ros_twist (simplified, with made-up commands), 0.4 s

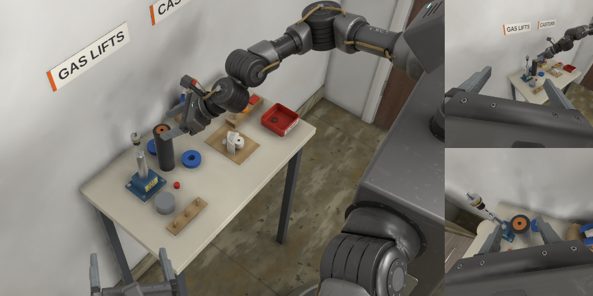R 674 -13 181, 71 35 -61, 45 -89 0, 70. L 426 400 368, 75 -64 -20, -67 -70 -26, 110. Camera 64 642 1179, 35 -52 -78, -84 -55 -1

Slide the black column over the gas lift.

right_twist: {linear: {x: 0.053, y: 0.026, z: -0.109}, angular: {x: 0.00, y: 0.00, z: 0.00}}
right_gripper: {position: 0.070}
left_twist: {linear: {x: 0.000, y: 0.000, z: 0.000}, angular: {x: 0.00, y: 0.00, z: 0.00}}
left_gripper: {position: 0.110}
